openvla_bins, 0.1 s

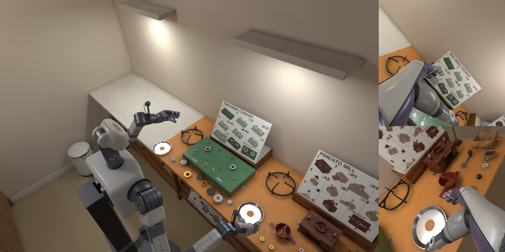R 325 513 1395, 29 -14 95, 90 39 -21, 96, tips 15 -12 123, 21 106 124, 4 106 125, -13 107 122, -28 104 102. L -80 -53 1552, 97 23 -3, -13 44 -89, 96, tips 15 12 123, 21 -106 124, 4 -106 125, -13 -107 122, -28 -104 102. Base. Camera 2323, -11 -75 -66

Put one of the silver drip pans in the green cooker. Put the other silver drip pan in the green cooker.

126 129 131 134 125 137 255 128 128 128 128 128 128 128 128 128 128 128 128 128 128 128 128 128 128 128 128 128 255 128 128 128 128 128 128 128 128 128 128 128 128 128 128 128 128 128 128
